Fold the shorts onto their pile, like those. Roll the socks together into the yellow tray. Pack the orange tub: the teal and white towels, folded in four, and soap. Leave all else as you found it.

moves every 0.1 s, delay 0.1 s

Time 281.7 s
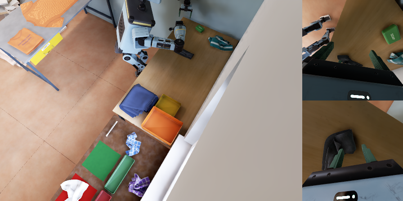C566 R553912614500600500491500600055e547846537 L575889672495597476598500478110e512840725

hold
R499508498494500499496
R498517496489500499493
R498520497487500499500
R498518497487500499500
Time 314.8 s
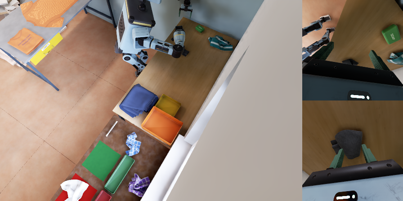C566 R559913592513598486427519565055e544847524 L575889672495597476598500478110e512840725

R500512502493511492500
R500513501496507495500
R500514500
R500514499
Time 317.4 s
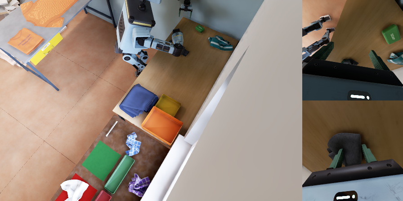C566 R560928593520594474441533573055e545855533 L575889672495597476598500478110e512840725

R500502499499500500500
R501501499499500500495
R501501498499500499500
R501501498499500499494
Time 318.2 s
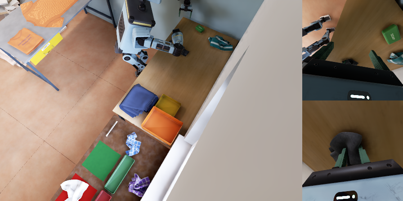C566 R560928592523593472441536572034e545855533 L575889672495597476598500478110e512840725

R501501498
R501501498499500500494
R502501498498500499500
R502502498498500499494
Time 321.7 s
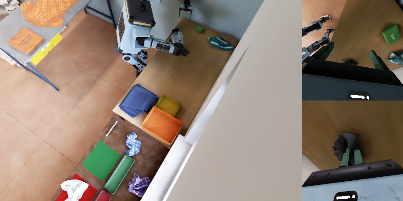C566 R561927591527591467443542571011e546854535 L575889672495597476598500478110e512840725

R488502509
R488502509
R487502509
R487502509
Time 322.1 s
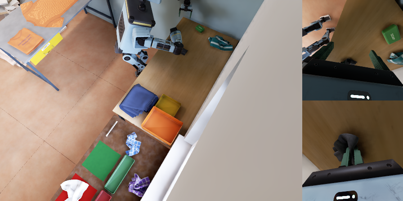C566 R556927594527590467443543570011e546856538 L575889672495597476598500478110e512840725

R488501508
R488501508
R488502509
R488502509
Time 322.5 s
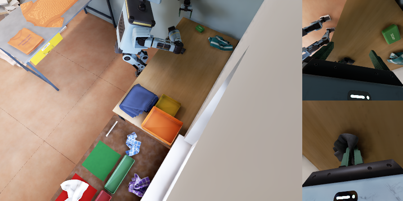C566 R551927598527590467443543570011e546857542 L575889672495597476598500478110e512840725

R488501508
R492501505
hold
hold
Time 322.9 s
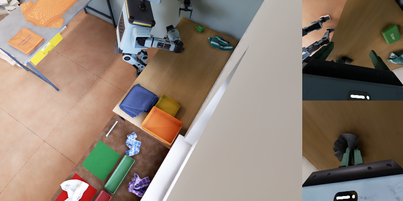C566 R547927601527590467443543570010e546858545 L575889672495597476598500478110e512840725

hold
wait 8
R500499500505499505500
R501496500510499509500e499493477
R501494499511499510500
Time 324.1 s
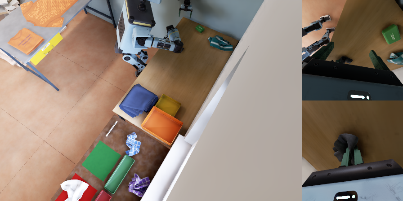C566 R547926601525592470442539571010e546858544 L575889672495597476598500478110e512840725

R501493499511499509500
R501493499512499509500
R501493499512499510500
R501493500511499510500
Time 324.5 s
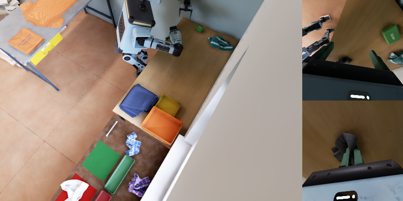C566 R547923601511598486436518575010e545856532 L575889672495597476598500478110e512840725

R501492500511499509500
R504492498511498509500
R506493497511496510500
R507494497510495511500
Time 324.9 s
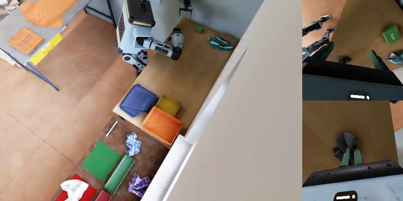C566 R548920601497600503434496575010e541856522 L575889672495597476598500478110e512840725

R507493497510495511500
R507493496510496510500
R508492496511496510500
R508492496511495511500
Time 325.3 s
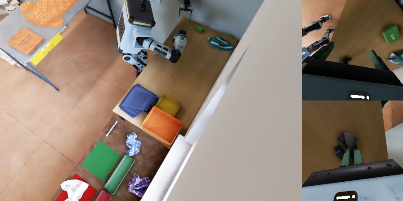C566 R551917599480596518431474567010e538857516 L575889672495597476598500478110e512840725

R507493497510495510500
R504496498506497506500
hold
hold
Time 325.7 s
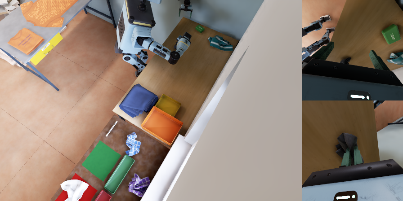C566 R554914598466590529432456558009e537859513 L575889672495597476598500478110e512840725

hold
hold
hold
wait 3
R504503497503498505500
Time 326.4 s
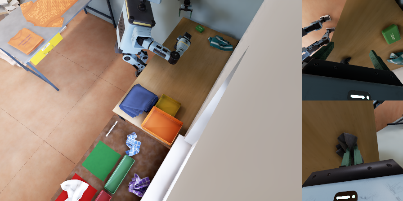C566 R554914598466590529432456558009e537859513 L575889672495597476598500478110e512840725

R508506494507496509500
R510507493508496511500
R510506493508496511500
R509506493508495511500e502506510
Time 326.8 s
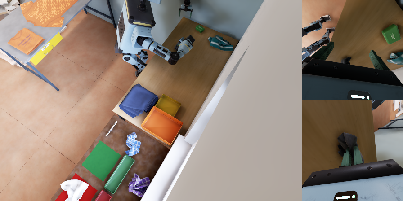C566 R557916595453581535436442549009e536862514 L575889672495597476598500478110e512840725

R509506493507495510500e503507512
R510506493507496510500e504509515
R509507494507496510500
R506503496504497506500
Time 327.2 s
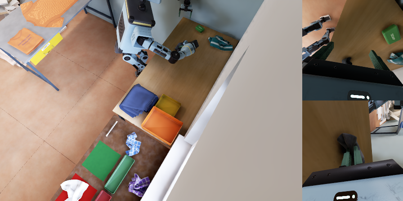C566 R561919592438568540443427538009e537865520 L575889672495597476598500478110e512840725

R501501499501499502500
hold
R500500500
R501500499500500500515
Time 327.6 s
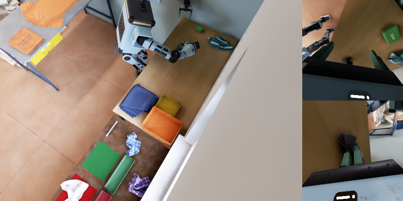C566 R562919592435565540445424535009e538867523 L575889672495597476598500478110e512840725

hold
R501500499501500500510
R502501499
R502500499
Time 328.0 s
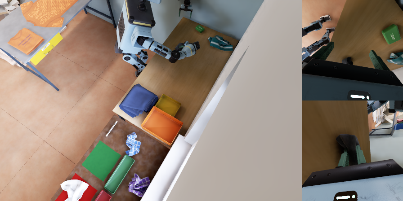C566 R563919591435565541445424534022e538867523 L575889672495597476598500478110e512840725

R503498498
R505497496
R506496496
R507496496
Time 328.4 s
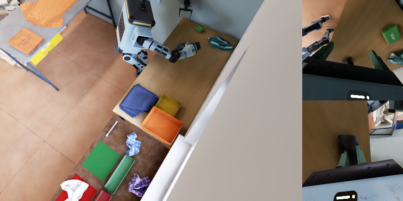C566 R564919590435565541445424534022e538867523 L575889672495597476598500478110e512840725

R507496496
R506496496
R506496496
R506496496500499500508
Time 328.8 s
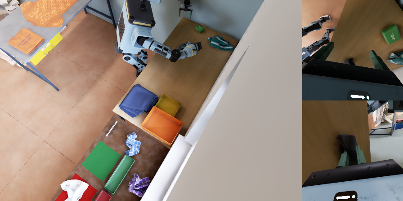C566 R567917588435565541445424534022e539866524 L575889672495597476598500478110e512840725

R504493497497499496500
R502490499495500492507
R502488499494501490500
R502488498494500490508
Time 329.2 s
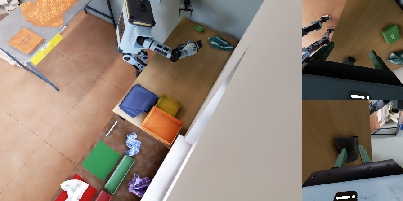C566 R569913587441571537439430538036e540863522 L575889672495597476598500478110e512840725

R502488499494500490500
R501489499494500490513
R498492500493500489500
R494495502492501488513e498486489
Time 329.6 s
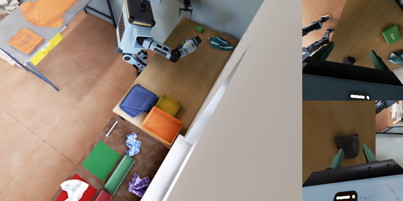C566 R570908586453583529429445544057e539857518 L575889672495597476598500478110e512840725

R493496503492502487500
R493497503492502487513
R493497503492501487500
R493496502491501488514
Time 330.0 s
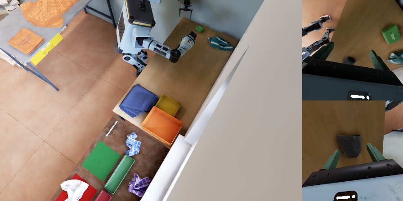C566 R566907588472594519421466551083e538852514 L575889672495597476598500478110e512840725

R493496502491501488500
R492496503492501487513
R492496503492501487500
R493496502492501488500
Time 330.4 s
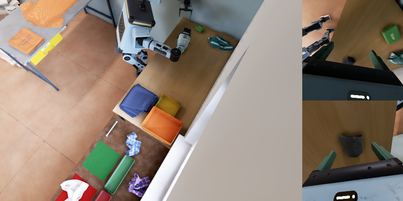C566 R563905589491599506418489556110e539848513 L575889672495597476598500478110e512840725

R497497502495501493500
hold
hold
hold
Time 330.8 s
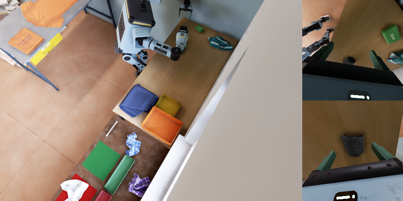C566 R562904589500600500418500557110e540846515 L575889672495597476598500478110e512840725

R503512505
R507524511
R509529513e506511516
R509527512
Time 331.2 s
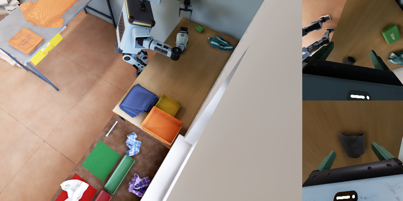C566 R564911592500600500418499557110e541849517 L575889672495597476598500478110e512840725

R506523507
R501518502
R500516500
R500515500
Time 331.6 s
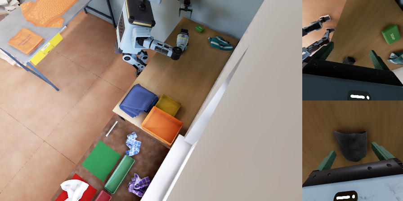C566 R566920595500600500418500557110e542854522 L575889672495597476598500478110e512840725

R500516500
R500516500
R500515500
R500514500
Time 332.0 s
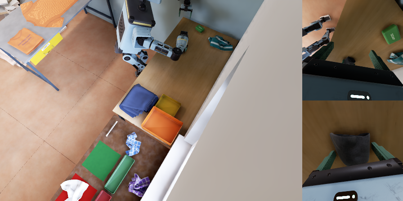C566 R566927595500600500418499557110e541857523 L575889672495597476598500478110e512840725

R500509500
hold
hold
R500500500499500500490
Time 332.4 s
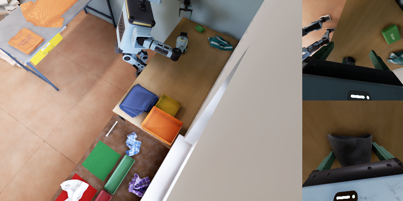C566 R566931595500600500418500557110e541859523 L575889672495597476598500478110e512840725

hold
R500500500
hold
R500500500500500500491
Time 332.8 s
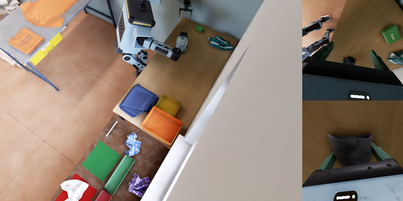C566 R566931595500600500418500557100e541859524 L575889672495597476598500478110e512840725

hold
R500500500500500500490
hold
hold
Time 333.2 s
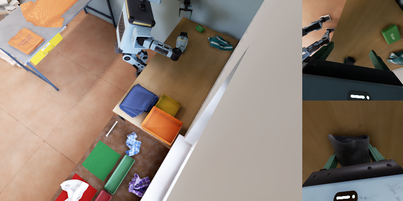C566 R566931595500600500418500557081e541859524 L575889672495597476598500478110e512840725

hold
R500500500500500500490
hold
hold
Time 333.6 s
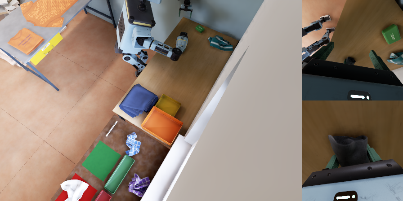C566 R566931595500600500418500557071e541859523 L575889672495597476598500478110e512840725

hold
R500500500500500500490
hold
hold
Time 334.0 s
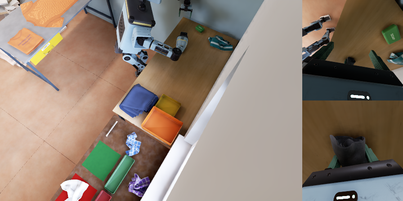C566 R566931595500600500418500557061e541859523 L575889672495597476598500478110e512840725

hold
R500500500500500500490
hold
hold
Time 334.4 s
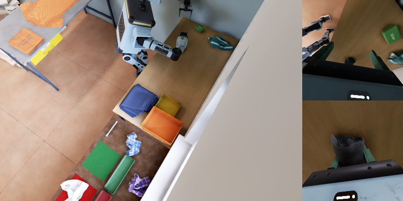C566 R566930595500600500418500557051e541859523 L575889672495597476598500478110e512840725

hold
R500500500500500500490
hold
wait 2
R500501500500500500490
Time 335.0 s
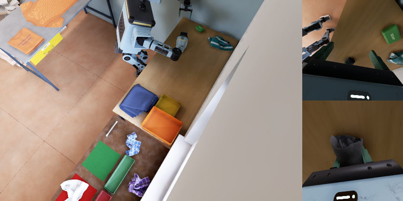C566 R566930595500600500418500557042e541859523 L575889672495597476598500478110e512840725

hold
hold
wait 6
R501491500
R501483500501500500500
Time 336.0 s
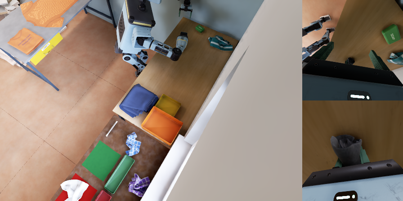C566 R566930595500600500418500557033e541859523 L575889672495597476598500478110e512840725

R501479500e501487497
R500479500
R500478501
R500480500500499500500
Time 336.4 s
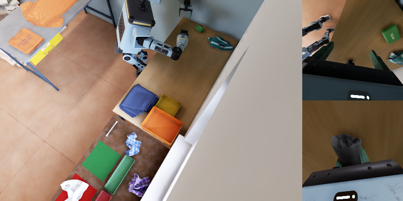C566 R566921595500600501418500557033e542854522 L575889672495597476598500478110e512839725

R503481494500494500500
R505483487500489500500
R506483484500487500500
R506484485500487500500
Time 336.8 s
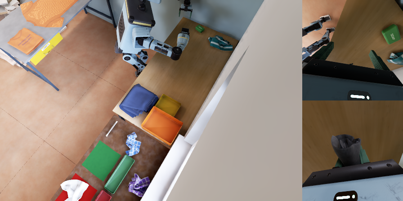C566 R567913591500600501412500547033e541850519 L575889672495597476598500478110e512840725

R506484486500487500500
R506485485500487500500
R506484485500488500500
R506484485500488500500
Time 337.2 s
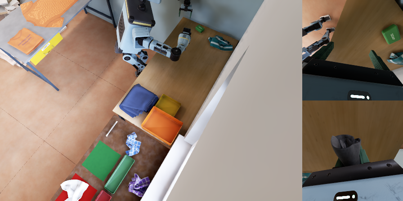C566 R570906585500600501404500529033e539847514 L575889672495597476598500478110e512840725

R505484485500487500500
R506484485499487499500e496488491
R506484486500487500500
R506484485500487500500
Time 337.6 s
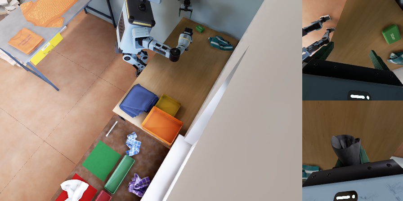C566 R573899578500600500400500509032e537843509 L575889672495597476598500478110e512840725

R506484485500487500500
R505485486500488500500
R503491492500493500500
R501497497
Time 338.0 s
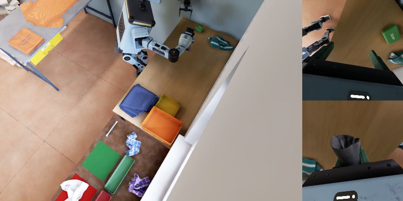C566 R575892572500600501400500491032e535840505 L575889672495597476598500478110e512840725

hold
hold
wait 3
R501500501
hold
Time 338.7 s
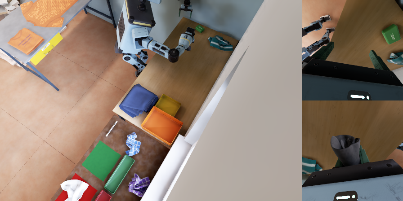C566 R575892572500600501400500490032e534839505 L575889672495597476598500478110e512840725

hold
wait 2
B500499498
B499496491
B498491482
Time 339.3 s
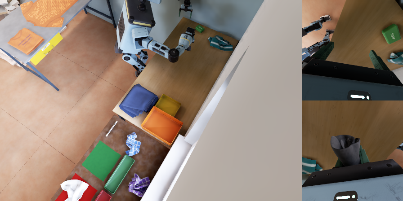C566 R575892571500600500400500491032e534839505 L576889671495597476597500477110e512840724

B497485472
B496480463
B495476455
B494473449
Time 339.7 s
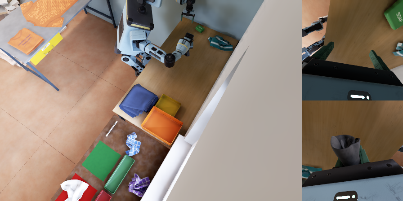C566 R570892551500600500400500501032e525839492 L580889651492597476595500468110e521840712

B493470443
B493468438
B492466435
B492464433
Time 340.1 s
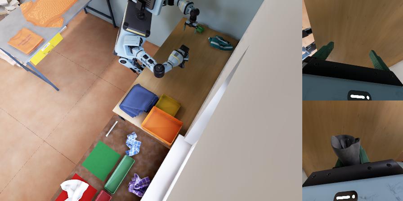C566 R556892515500600501402500519032e502839466 L584889611488597478587500452110e536840684

B491464432
B491465433
R499499501 B492466435
B493468439
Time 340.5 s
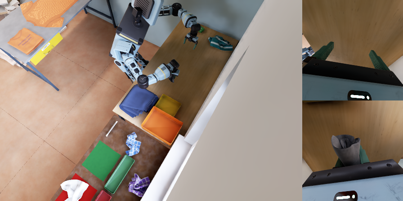C566 R531892477500600501408500539032e468839440 L579889565484597481575500434110e547840646

B493471444
B494474450
B495478457
B496482464
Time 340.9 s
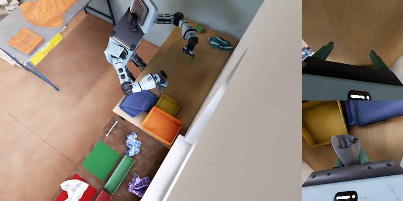C566 R506892451501600501415500553032e436839424 L568889530481597484563500423110e550840613

B497486473
B498491483
B500496493
hold
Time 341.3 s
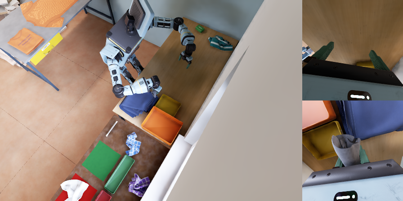C566 R494892441501600501420500559032e420839419 L561889515480597486558500418110e549840597

hold
hold
hold
R512504491500499499500
